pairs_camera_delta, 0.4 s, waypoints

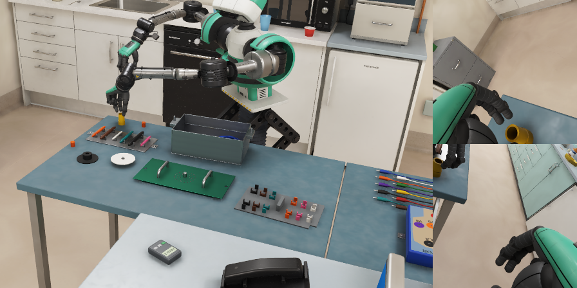R -396 -331 2346, -5 89 45, -74 27 -62, 25, tips 15 27 125, 24 67 126, 6 66 125, -10 40 66, -21 39 60. L -385 -134 2093, -6 89 44, 55 40 -73, 32, tips 15 -25 124, 24 -72 126, 6 -73 125, -10 -40 65, -21 -39 59. Base. Camera 1750, 6 -89 -45

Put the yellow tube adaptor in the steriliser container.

R: position x=+0 y=+0 z=+0 grip=+1 thumb thumb_x=+0 thumb_y=+0 thumb_z=+0 index index_x=+0 index_y=+1 index_z=+0 middle middle_x=+0 middle_y=+0 middle_z=+0 ring ring_x=+0 ring_y=+0 ring_z=+0 little little_x=+0 little_y=+0 little_z=+0 | L: position x=+0 y=+15 z=+8 rotation rx=+0.4 ry=+0.1 rz=+0.2 grip=+3 thumb thumb_x=+0 thumb_y=+4 thumb_z=+0 index index_x=+0 index_y=+0 index_z=+0 middle middle_x=+0 middle_y=+1 middle_z=+0 ring ring_x=+1 ring_y=+0 ring_z=+0 little little_x=+0 little_y=+0 little_z=+1 | base forward=+0 left=+0 turn_left=+0.0
